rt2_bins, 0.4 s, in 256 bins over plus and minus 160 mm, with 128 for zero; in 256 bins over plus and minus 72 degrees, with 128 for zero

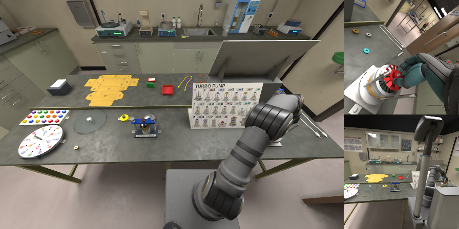R 394 -468 163, 0 -5 -100, 2 -100 5, 18, tips 13 22 104, 18 53 105, 3 52 105. Base. Head 0 50. Camera 17 158 688, 64 0 -77, 0 -100 0

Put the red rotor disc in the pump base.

0 128 128 113 128 128 128 247 129 131 128 128 127 128 129 127 128 128 128 128 128 128
